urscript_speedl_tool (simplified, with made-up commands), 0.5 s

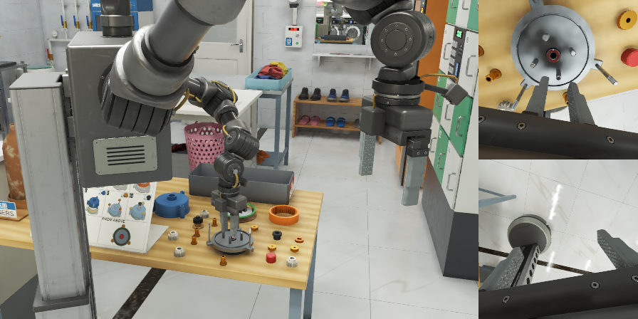R 223 259 649, 0 100 0, 26 0 -96, 110. L -27 684 1298, 0 100 -1, 72 -1 -69, 28. Base. Camera 765, 0 33 94, 100 -1 0

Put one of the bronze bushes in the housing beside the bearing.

right: speedl(in_tool([0.000, 0.000, 0.000, 0.00, 0.00, 0.00]), a=5)
right: rq_move(0)
left: speedl(in_tool([-0.104, 0.046, 0.032, 0.00, 0.01, -0.86]), a=5)
left: rq_move(189)
set_base([0.000, 0.000, 0.000])
